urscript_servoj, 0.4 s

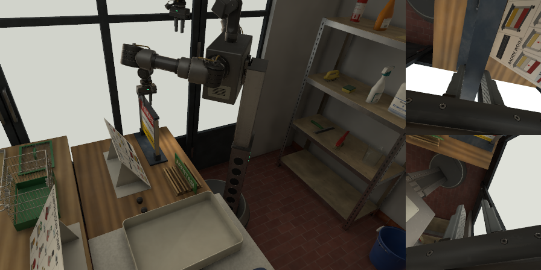R joints 153 17 -106 109 -73 58 -73, 377 -114 747, 0 0 -100, 97 -26 0, 29. L joints 98 12 -113 101 -68 3 132, 494 100 345, 0 0 -100, 71 70 0, 29. Torso joints 915. Base. Camera -186 1386 1165, 19 -79 -59, -95 -29 7
servoj([2.6674, 0.2956, -1.8424, 1.9011, -1.2769, 1.0073, -1.2654]) # right
rq_move(187) # right
servoj([1.7024, 0.2145, -1.9751, 1.7618, -1.1792, 0.0536, 2.3075]) # left
rq_move(187) # left
set_torso([0.915])
set_base([0.000, 0.000, 0.0000])

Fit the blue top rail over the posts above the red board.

servoj([1.6759, 0.2105, -1.9845, 1.7471, -1.1689, 0.0310, 2.2971]) # left
rq_move(255) # left
set_base([0.000, 0.000, 0.0005])
